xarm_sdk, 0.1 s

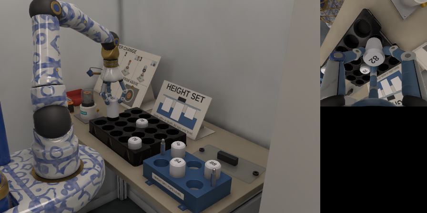R 427 219 146, 0 0 -100, 98 21 0, 44, tips 0 -29 146, 27 15 146, -26 15 146. Base. Camera -319 -881 673, 63 68 -39, 74 -68 2
arm.set_servo_cartesian([426.6, 219.2, 145.6, 179.8, 0.2, 102.2])
arm.set_gripper_position(264)
arm.move_thumb(0.0, -29.5, 145.7)
arm.move_index(26.9, 15.1, 145.8)
arm.move_middle(-26.0, 14.6, 145.7)
base.move(0.0, 0.0, 0.0)

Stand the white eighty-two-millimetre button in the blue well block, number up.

arm.set_servo_cartesian([407.7, 196.5, 173.8, 180.0, 0.2, 102.1])
arm.set_gripper_position(176)
arm.move_thumb(0.0, -19.3, 142.4)
arm.move_index(11.1, 6.2, 140.0)
arm.move_middle(-11.3, 6.5, 140.0)
base.move(0.0, 0.1, 0.0)
